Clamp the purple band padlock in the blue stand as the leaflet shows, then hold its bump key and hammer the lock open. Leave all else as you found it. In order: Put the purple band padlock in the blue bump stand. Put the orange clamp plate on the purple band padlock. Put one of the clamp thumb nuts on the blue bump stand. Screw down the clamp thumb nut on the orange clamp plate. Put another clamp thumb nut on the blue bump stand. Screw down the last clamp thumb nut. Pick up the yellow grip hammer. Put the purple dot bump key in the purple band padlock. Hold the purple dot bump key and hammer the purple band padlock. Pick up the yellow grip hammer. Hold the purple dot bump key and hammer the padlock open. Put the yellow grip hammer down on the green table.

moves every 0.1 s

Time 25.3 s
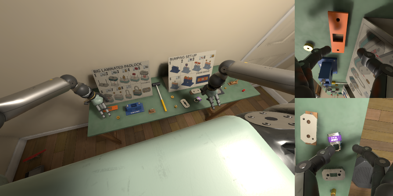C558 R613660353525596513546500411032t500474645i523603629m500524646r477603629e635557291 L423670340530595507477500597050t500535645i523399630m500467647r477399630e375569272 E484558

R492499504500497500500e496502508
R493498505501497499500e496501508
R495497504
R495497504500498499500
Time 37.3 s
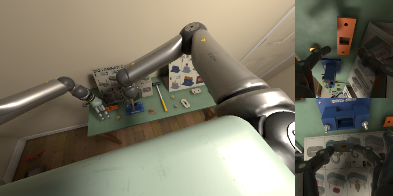C558 R476648340493594532403501477035t500472645i523578645m500526646r477578645e542547340 L423669336530595507477500597050t500535645i523399630m500467647r477399630e374569269 E484558

R500499501484499498500
R500498501483499497500
R499498501483499497500e501500500
R500499501482499497500
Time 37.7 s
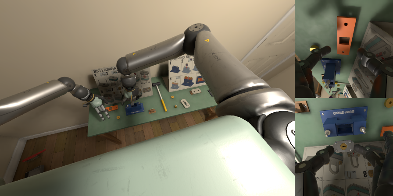C558 R476649341498600507403499476035t500472645i523578645m500526646r477578645e545548341 L423670336530595507477500597050t500535645i523399630m500467647r477399630e374570269 E484558

R500499501482499497500e493501499 Le502499503
R500500500483500497500e486497498 Le501501502
R499498501483500497500 L501498499
R500499501483499496500
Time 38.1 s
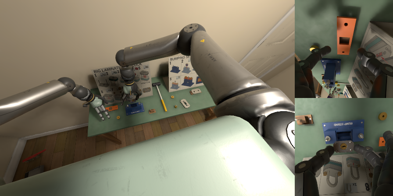C558 R475649341503598480403498476035t500472645i523578645m500526646r477578645e541547340 L423670336530595507477500597050t500535645i523399630m500467647r477399630e374569269 E484558

R500500501482499496500e471505494
R501501500483499497500e469501491
R500500501485500498500
R501500500488500498500
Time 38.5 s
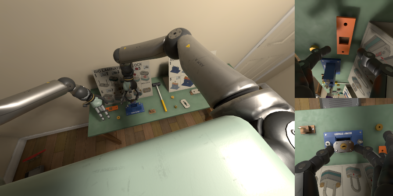C558 R475650341507590457403496476035t500472645i523578645m500526646r477578645e529549337 L423670336530595507477500597050t500535645i523399630m500467647r477399630e374569269 E484558

R501500499490500498500e469506489
R501498500494500499500
hold
hold
